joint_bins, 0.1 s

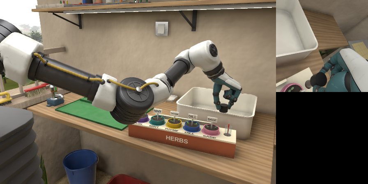R joints 29 58 70 26 -79 44, 433 -717 176, 0 1 -100, 46 -89 -1, 13, tips 15 28 124, 15 67 125, 7 45 63, -10 42 56, -22 41 51. Torso joints 402. Base. Camera -373 -646 479, 90 29 -31, 30 -95 -1

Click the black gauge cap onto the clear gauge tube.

127 128 124 127 132 129 0 128 128 128 128 128 128 128 128 128 128 128 128 128 128 128 128 128 128 128
